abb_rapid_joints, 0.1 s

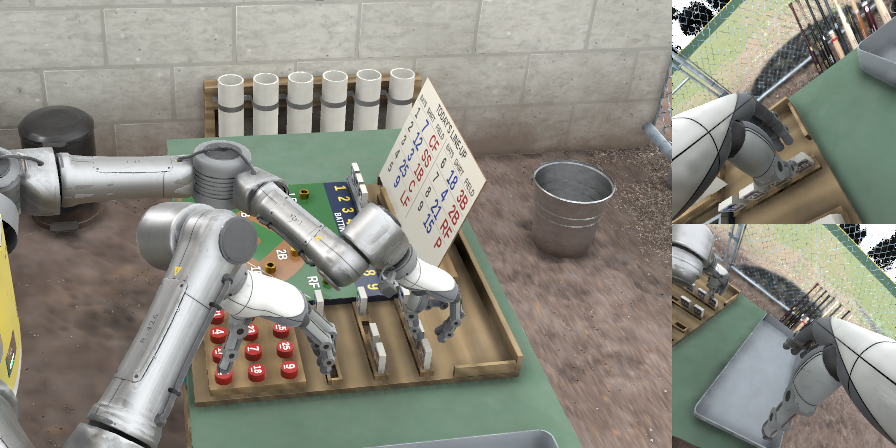R joints 82 88 -35 111 -88 97 -135, 494 -302 1189, 0 0 -100, 100 0 0, 104, tips 9 -10 133, 25 112 135, 7 113 135, -11 113 131. L joints 83 26 -69 75 51 -77 69, 802 -12 942, 0 0 -100, -100 0 0, 22, tips 15 -31 134, 25 -70 135, 7 -70 135, -11 -44 71. Torso joints 621. Base. Camera 364 -1216 2039, 18 80 -57, 98 -18 5
T_ROB_R: MoveAbsJ [82.3,87.8,-35.3,110.8,-88.0,96.9,-135.2], vmax, fine, tool0;
T_ROB_R: g_MoveTo 103.7;
T_ROB_R: Set_thumb [8.8,-10.0,133.1];
T_ROB_R: Set_index [24.9,112.2,134.9];
T_ROB_R: Set_middle [6.5,112.7,135.3];
T_ROB_R: Set_ring [-11.4,113.1,131.4];
T_ROB_L: MoveAbsJ [83.3,25.5,-68.9,75.4,51.0,-76.9,68.6], vmax, fine, tool0;
T_ROB_L: g_MoveTo 22.0;
T_ROB_L: Set_thumb [15.4,-31.5,134.1];
T_ROB_L: Set_index [25.0,-69.6,135.1];
T_ROB_L: Set_middle [6.6,-69.7,135.2];
T_ROB_L: Set_ring [-10.6,-43.7,71.0];
Set_torso [620.8];
Set_base [0.0,0.0,0.0];

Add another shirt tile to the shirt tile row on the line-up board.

T_ROB_L: MoveAbsJ [83.2,25.8,-68.9,75.9,50.9,-77.1,68.8], vmax, fine, tool0;
T_ROB_L: g_MoveTo 22.5;
T_ROB_L: Set_thumb [15.2,-30.9,134.1];
T_ROB_L: Set_index [24.8,-70.0,135.6];
T_ROB_L: Set_middle [6.6,-69.0,135.2];
T_ROB_L: Set_ring [-10.6,-43.7,70.5];
